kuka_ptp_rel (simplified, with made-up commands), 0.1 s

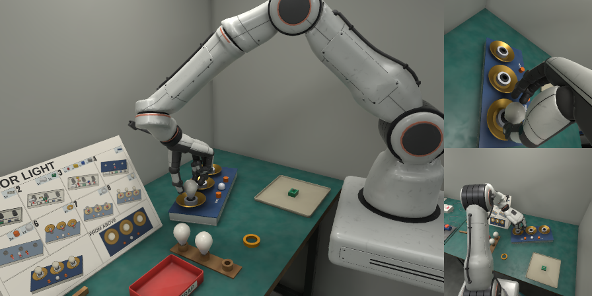R joints -11 41 91 -59 84 111, 632 -20 104, 1 0 -100, -27 -96 0, 52, tips 21 29 177, 34 103 178, 9 103 178, -14 58 91, -31 56 82. Torso joints 576. Base. Camera 151 775 594, 39 -84 -37, -91 -41 -1

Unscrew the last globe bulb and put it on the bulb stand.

PTP_REL {A1 1.28, A2 3.07, A3 -5.51, A4 1.62, A5 7.51, A6 2.63}
GRIP(52.0)
SET_ring({ring_x 0.0, ring_y -0.5, ring_z 0.9})
SET_little({little_x 0.3, little_y -0.1, little_z 1.1})
